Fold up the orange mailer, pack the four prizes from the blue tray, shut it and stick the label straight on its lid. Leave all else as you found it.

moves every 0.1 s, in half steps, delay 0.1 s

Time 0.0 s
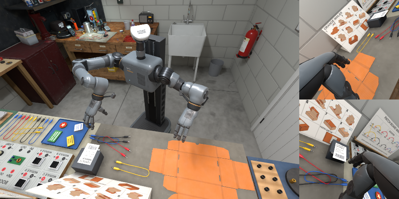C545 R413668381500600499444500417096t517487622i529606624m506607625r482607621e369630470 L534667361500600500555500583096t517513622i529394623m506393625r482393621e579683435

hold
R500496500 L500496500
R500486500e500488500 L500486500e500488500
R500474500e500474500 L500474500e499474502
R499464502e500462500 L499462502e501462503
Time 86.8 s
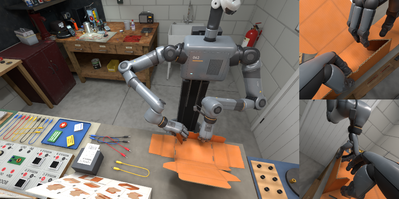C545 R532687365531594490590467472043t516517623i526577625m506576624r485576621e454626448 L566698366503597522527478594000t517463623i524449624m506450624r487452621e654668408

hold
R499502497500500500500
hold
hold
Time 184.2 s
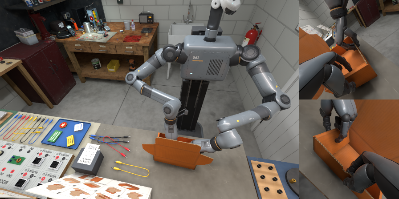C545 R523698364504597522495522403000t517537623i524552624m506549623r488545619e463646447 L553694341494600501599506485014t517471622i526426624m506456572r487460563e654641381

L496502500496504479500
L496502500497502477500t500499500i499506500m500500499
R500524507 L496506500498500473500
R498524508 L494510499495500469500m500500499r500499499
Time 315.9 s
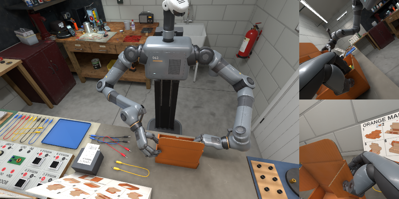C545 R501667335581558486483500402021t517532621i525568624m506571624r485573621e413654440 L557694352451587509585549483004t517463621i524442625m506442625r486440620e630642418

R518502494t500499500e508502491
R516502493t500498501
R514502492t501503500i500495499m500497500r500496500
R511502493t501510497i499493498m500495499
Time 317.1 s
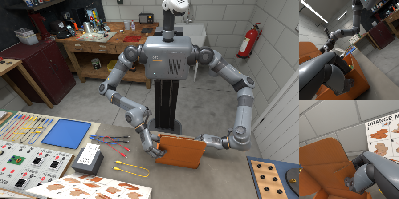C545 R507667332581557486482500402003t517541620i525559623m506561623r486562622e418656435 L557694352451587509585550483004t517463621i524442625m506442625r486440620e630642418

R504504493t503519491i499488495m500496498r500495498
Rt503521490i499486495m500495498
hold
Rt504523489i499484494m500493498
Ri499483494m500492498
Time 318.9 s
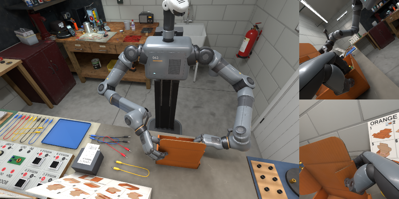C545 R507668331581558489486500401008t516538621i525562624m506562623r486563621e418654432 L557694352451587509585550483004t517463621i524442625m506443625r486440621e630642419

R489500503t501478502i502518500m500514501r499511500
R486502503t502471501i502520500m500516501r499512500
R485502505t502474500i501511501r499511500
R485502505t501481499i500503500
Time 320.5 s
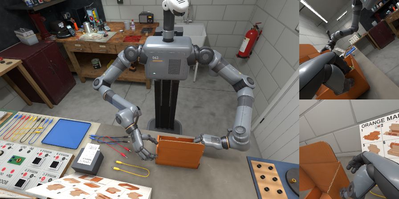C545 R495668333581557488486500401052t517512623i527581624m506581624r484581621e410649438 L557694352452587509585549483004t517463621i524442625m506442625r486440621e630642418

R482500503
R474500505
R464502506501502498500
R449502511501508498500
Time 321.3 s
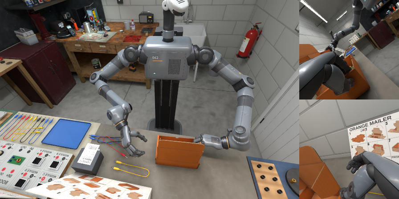C545 R481667337580557483479500402052t517512623i527581624m506581624r484581621e403645448 L557694352452587509585549483004t517463621i524442625m506442625r486440621e630642418

hold
R501500498499498502500t500501500
R503490502493496512500m500499500 Lt502472487i498525488m500513494r500504499
R506480501485492521500m500500501r500499500e493488496
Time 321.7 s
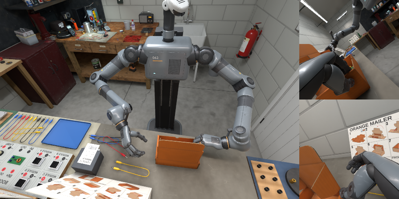C545 R481667337580558483480498402052t517512623i527581624m506581624r484581621e403645448 L557694352452587509585549483004t517463621i524442625m506442625r486440621e630642418

R508476502481490524500t500505500i500498500m500499500e493486496
R508476502481490524500t500502500m500498500r500498500e495488497
R508476502480492525500t500504500i500498500e495490497
R508476502478492524500t500509499i500495500m500496499r500498500
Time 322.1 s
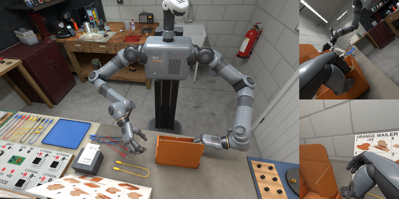C545 R482662338569569479488482402047t517515623i526579624m506579625r485579621e402642447 L557694352451587509585549483004t517463621i524442625m506442625r486441621e630642418

R508476502478490524500t500501500i500499500m500499500
R508478502481490524500t500505500i500496500m500498500r500498500
R510478503481490524500t500496501i500500501
R508478502480490525500t500498500r500498500
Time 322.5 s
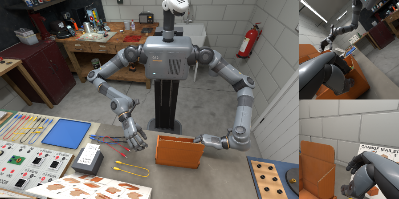C545 R483657339557577472500466406039t517520623i526576624m506577624r485577621e401640446 L557694352451587509585549483004t517463621i524442625m506442625r486441621e630642419

R507476504480490525500
R507476504481490524500t499500500i500499500r500498500
R508478502481490524500t500501500m500499500r500499500
R510478503481490524500t500502500i500498499m500498500r500498500
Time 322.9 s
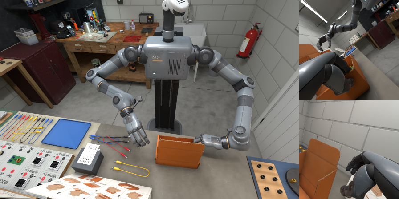C545 R484652340544582463514453413041t517518623i526576625m506576624r485576621e400637445 L557694352452587509585549483004t517463621i524442625m506442625r486441621e630642419

R510478503481490524500t501503500i500496499m500499500r500499500
R508478502480492525500t500502500i500498500m500498500r500498500
R507480504480492525500t500503500i500498500m500499500
R511480502484492523500t500509499i500495500m500497500
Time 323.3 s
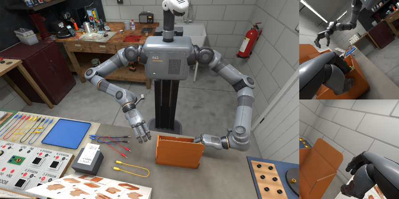C545 R486647340531583453530445422037t517520623i526573625m506574624r485574621e399635444 L557694352451587509585549483004t517463621i524442625m506442625r486441621e630642419

R522474495493506515500t500499500i500501500m500499500
R534470486505520508500t500498500i500502500
R544470482511528504500
R544470482512530503500e546502416
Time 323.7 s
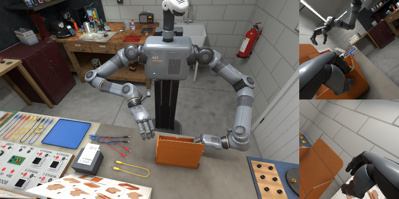C545 R491641339519584450529446421034t517522623i526573625m506573624r485573621e402635437 L557694352452587509585549483004t517463621i524442625m506442625r486441621e630642418

R543470484512528503500t500499500
R541468483512528503500
R542468481511528504500
R546470481511528504500
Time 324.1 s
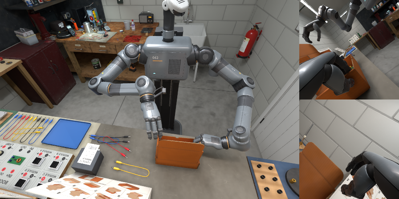C545 R499634336507589455512454412036t517521623i526573625m506573624r485573621e414634418 L557694352452587509585549483004t517463621i524442625m506442625r486441621e630642419

R564482475511526502500
R581494470511524502500
R589500465512524500500
R585504467510522499500e605472449
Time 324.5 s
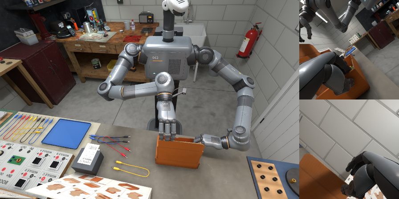C545 R514631331498593462495462408036t517520623i526573625m506573624r485573621e433631402 L557694352452587509585549483004t517463621i524442625m506442625r486441621e630642418

R552524480506512501500
R517546491502504501500
R498556496
R495552497
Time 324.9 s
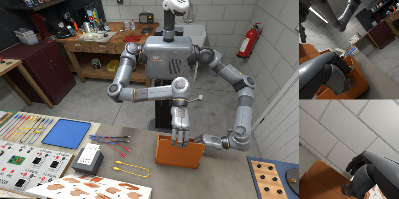C545 R523637328495594466487466407036t517520623i526573625m506573624r485573621e447629395 L557694352451587509585550483004t517462621i524442625m506442625r486441621e630642419

R498534499
hold
R501502498 Lt502473488r500505498
Rt500502500i500498500m500498500r500497500
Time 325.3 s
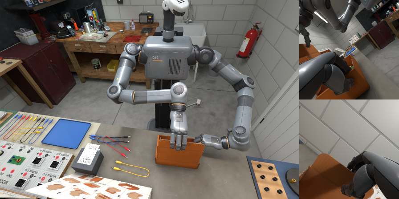C545 R523643328495594466487466407036t517520623i526573625m506573624r485573621e446633397 L557694352451587509585549483004t517462621i524442625m506442625r486441621e630642419

Rt500504500i500496500m500495500r500495500
Rt500504500i500496500
Rt500504500i500496500m500495500r500495500
Rt500503500i500496500m500495500r500495500
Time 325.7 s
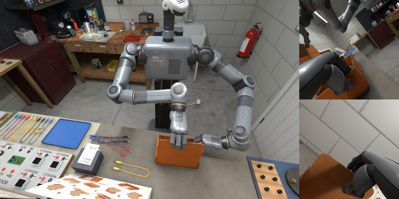C545 R523643328495594466487466407028t517524623i526570625m506568624r485569621e446633397 L557694352451587509585549483004t517463621i524442625m506442625r486441621e630642418

Rt500503500i500496500r500495500
Rt500503500i500496500m500495500r500495500
Rt500503500i500496500m500495500r500495500
Rt500504500i500496500m500495500r500495500
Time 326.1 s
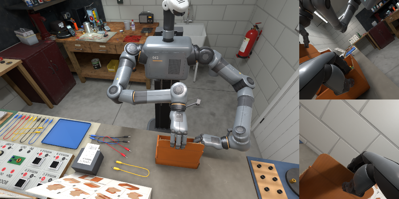C545 R523643328495594466487466407020t517527623i525565625m506563624r486563621e446633397 L557694352451587509585549483004t517463621i524442625m506442625r486441621e630642418

Rt500504500i500495500m500495500r500495500
Rt500504500i500495500m500495500r500495500
Rt500504500i500495500m500495500r500495500
Rt500504500i500495500m500495500r500495500
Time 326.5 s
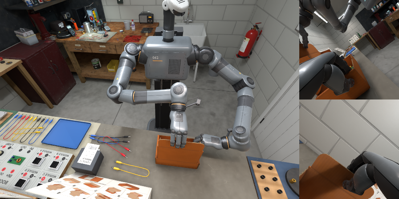C545 R523643328495594466487466407009t517532623i525559625m506557625r487556621e446633397 L557694352451587509585549483004t517463621i524442625m506442625r486441621e630642418

Rt500504500i500495500m500495500r500496500
Rt500504500i500495500
Rt500505499i500497499m500499499r500498499
Rt502519493i499491496m500495497r500496498
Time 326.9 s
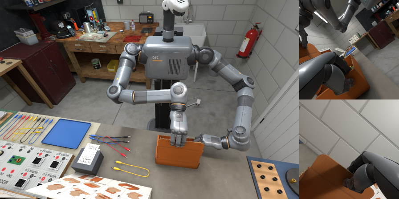C545 R523643328495594466487466407001t517535624i524554625m506552625r487553622e446633397 L557694352451587509585549483004t517463621i524442625m506442625r486441621e630642418

Rt504531485i499485492m500491495r500494497
Rt505534482i499483491m500490494
Rt505533483i499482491m500489494
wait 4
R499500497
hold
hold
R499500502488500500500
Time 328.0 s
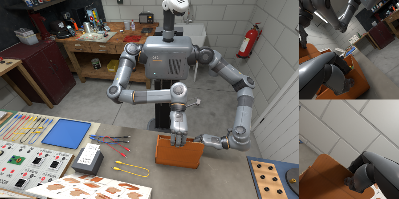C545 R523643328495594466487466407000t516538623i524552624m506552624r487553621e446633397 L557694352451587509585549483004t517463621i524442625m506442625r486441621e630642418

R501502505477500503500
R502504508472500504500
R502504508472500504500e488502504
R500504507473502502500
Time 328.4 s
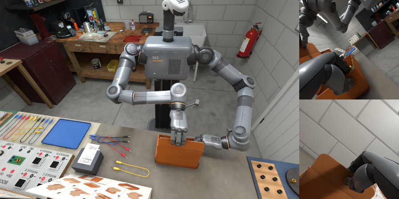C545 R523643329494588454488453412000t516538623i524552624m506552624r487553621e444634398 L557694352451587509585549483004t517463621i524442625m506442625r486441621e630642418

R502504508473500502500
R501506510470500503500
R501508510467502504500
R501510510466502505500e496504502
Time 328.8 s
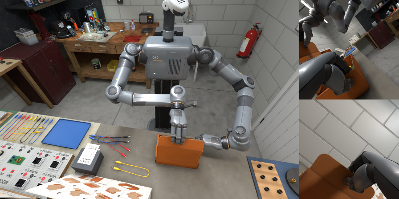C545 R523643331492577437490436424000t516538623i524552624m506552624r487553621e442635400 L557694352451587509585549483004t517463621i524442625m506442625r486441621e630642418

R502512513467500504500e499502502
R502512513470500503500
R502514513475500503500
R503516511475500503500
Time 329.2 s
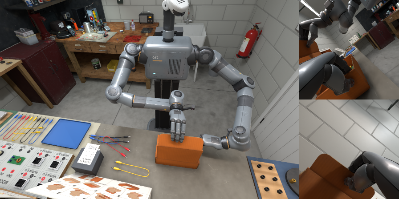C545 R523644333489560421492420441000t516538622i524552624m506552624r487553621e441636400 L557694352451587509585549483004t517463621i524442625m506442625r486441621e630642418

R504520512475500503500
R503532514472502504500t506531484m500488494r501492497
R502544515466502505500e520518502
R503556511465500504500e524518503
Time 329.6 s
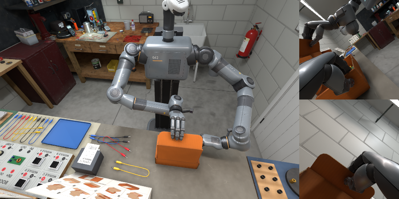C545 R524647337488543410494410458000t516539622i524552624m506552625r487554621e442639401 L557694352452587509585549483004t517463621i524442625m506442625r486441621e630642418

R501556503467500504500t504523490i499486494m500490495r500494497
R501542498485500502500t501509497i500495498m500497498r500499499
R503524499503500499500t500500499i500501500m500501500r500502501
R502516501511500497500t500500499i500502500m500502500r500503501
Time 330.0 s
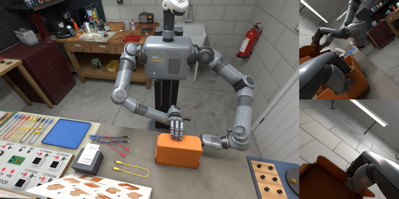C545 R524654340487521403497402479000t516537623i524552624m506552624r487552620e447642402 L557694352451587509585549483004t517463621i524442625m506442625r486441621e630642418

R502514501513500498500t500501499m500500501
R502512501512500500500t500501500m500499500r500501500
R502512501512502500500t500497500i500503500m500503500r500504500
R502514501515502498500t500489501i501511500m500509498r499511499
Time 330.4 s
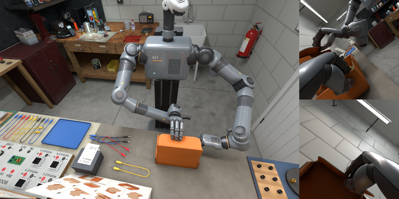C545 R524656341487527405496404473003t516536622i524556624m506556626r487555622e446643403 L557694352452587509585549483004t517463621i524442625m506442625r486441621e630642418

R503514499520500498500t501494501i501506500m500507499r499507499
R501512498520500498500t500493500i501509499m500510498r499508499
R501510498521500496500t500497500i501506499r500503500 Lt502480492i498520492m500510496r500504498
R501500498523500497500t500492500i501510499m500511498r499507500 Lt501493498i499507498m500503499r500501499
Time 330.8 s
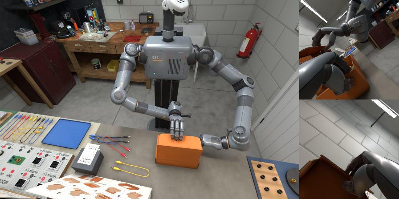C545 R525658342487537408495407464019t517529623i525565625m506565625r486564621e445644404 L557694352451587509585549483004t517463621i524442625m506442625r486441621e630642418

R500484500522502499500t500495501m500507500e493490496 Lt500501500i500499500m500499500r500499500
R501476503520502498500t500492501i501510500m500508501r499509500 Lr500499500
R501474503518500497500t500495500i500504500m500502501r499507500 Li500502499m500501499r500501500
R501472503518500497500i500500501m500500501r499506500 Lt500501500i500502499m500501499r500500499
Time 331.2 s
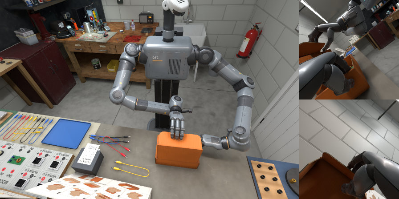C545 R525656343488552415493414449038t516522624i526576624m506577624r485574621e443643403 L557695352451587509585550483008t517464621i525439626m506440626r486439621e630642418

R499466502518500497500t500497500i500498501r500504500 Lt500503500i500499499m500497499r500497500
R500464500518500497500r500500499 Lt500511501i501490499m500490499r499490500
R502468501517500499500r500498500e500488493 Lt500516502i501487499m500488499r499489500
R502480501510500499500e501490494 Lt500512501i501491499m500491500r499494500
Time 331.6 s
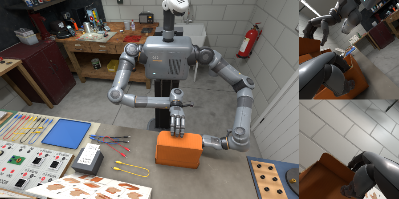C545 R525649344489563423491423437043t516517624i526577625m506577625r484580621e442642403 L557696352451587510585550483015t517468622i525436625m506437624r486435621e630643419

Lt500504501i500498500m500497500
Rr500499500
R499500502500500500500
Lt500499500i500501500
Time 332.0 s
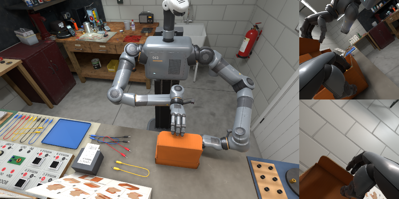C545 R525647344490567426491426434044t516516624i526577625m506577625r485577621e442641402 L557696352451587510585550483033t517478623i526428625m506429624r485429621e630643419

hold
hold
hold
L500500500
R499500502
L501500498
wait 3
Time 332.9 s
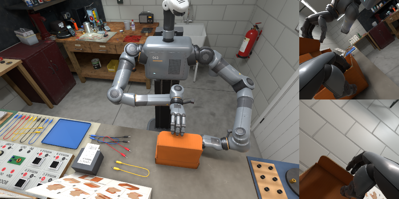C545 R525647344490567426491426434044t516516624i526577625m506577625r485577621e442641402 L557696352451587510585550483032t517477623i526429625m506429624r485429621e630643418

R500494504487500502500 L499492502500498500500
R499488509475500503500 L499484502500494500500
R499486509472500504500 L501480503500494500500e514484508
R499488509472500504500 L501480503500494500500e515482507
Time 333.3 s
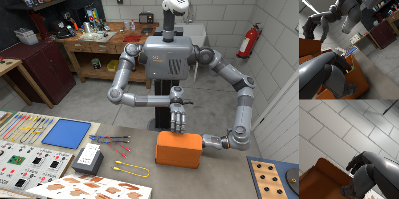C545 R525645345489558419492418443044t516516624i526577625m506577625r485577621e442640402 L557694352451587509585550486032t517477623i526429625m506429624r485429621e631642419

R499488509470500503500 L500482500500494500500
R498486508470500503500 L500482500500494500500
R499486506472500504500e500512507 L500480500500494500500
R499486506474500505500e499524513 L502482501501494503500
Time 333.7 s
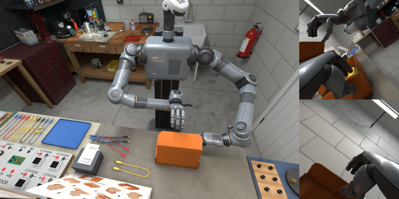C545 R525641346487538408495407462044t516516624i526577625m506577625r485577621e442639402 L557689352451587506586550489032t517477623i526429625m506429624r485429621e634639421

R499480506482500503500e499522513 L513492498501492514500
R501470503490500501500e497506505 L522504495501490526500
R502466501494500499500 L527510493502490532500
R501468498496500500500 L527512493502492532500
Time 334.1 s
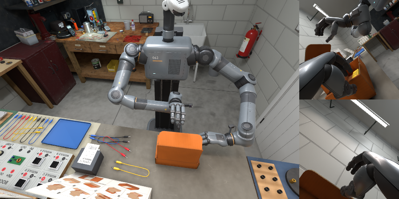C545 R524635347487527405496404474044t516516624i526577625m506577625r485577621e442643404 L560688351439580503579561495032t517477623i526429625m506429624r485429621e634640424

R498480487495500501500 L516516496502496520500
R496490476 L504520500
R494494471496500500500 L497518501
R495498474496500500500 L498518499
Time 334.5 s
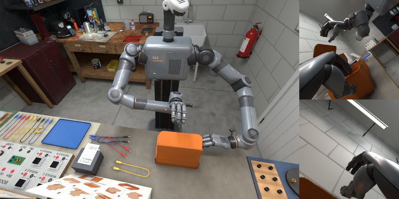C545 R524631344487524404497403477044t516516624i526577625m506577625r485577621e442641403 L563691351430572502572570498032t517477623i526429625m506429624r485429621e631646426

R498512485495498501500 L500512500
R500528496492498502500
R500538507e505510503 Lm500503500
R501544514e507512504 Lm500504500
